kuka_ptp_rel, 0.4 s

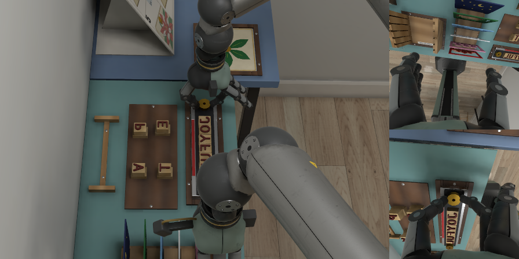R joints 107 77 -120 105 -75 0 -67, 440 -474 36, 1 0 -100, -100 -7 -1, 21, tips 0 -21 144, 23 93 137, 0 18 146, -23 97 134. L joints 131 4 -114 96 -65 38 -88, 485 -28 250, 0 0 -100, 0 -100 0, 126, tips 0 76 145, 23 -74 147, 0 -74 147, -23 -74 147. Torso joints 710. Base. Camera 597 361 1214, -9 -54 -84, -99 9 5

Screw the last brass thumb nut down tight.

R: PTP_REL {A1 0.59, A2 -0.29, A3 -0.37, A4 0.08, A5 -0.46, A6 0.09, A7 47.06}
R: GRIP(6.0)
R: SET_thumb({thumb_x 0.0, thumb_y -3.1, thumb_z 1.4})
R: SET_index({index_x 0.0, index_y -3.2, index_z 3.2})
R: SET_middle({middle_x 0.0, middle_y 4.8, middle_z 3.0})
R: SET_ring({ring_x 0.0, ring_y -5.2, ring_z 4.3})
L: PTP_REL {A1 0.16, A2 -0.02, A3 0.05, A4 -0.09, A5 -0.10, A6 0.20, A7 -0.08}
SET_torso({t1 -1.6})
